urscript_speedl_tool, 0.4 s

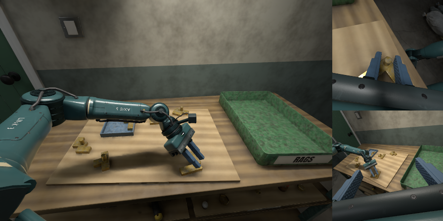R 450 57 173, -61 30 73, 77 4 63, 110. L 108 413 306, 64 66 -38, -51 0 -86, 26. Base. Head 23 35. Camera 467, 0 57 82, 100 0 0

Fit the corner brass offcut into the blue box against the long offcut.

speedl(in_tool([0.000, 0.000, 0.000, 0.00, 0.00, 0.00]), a=5) # right
rq_move(0) # right
speedl(in_tool([-0.001, 0.000, 0.009, 0.00, 0.00, 0.00]), a=5) # left
rq_move(254) # left
set_base([0.000, 0.000, 0.000])
set_head([0.00, 0.00])
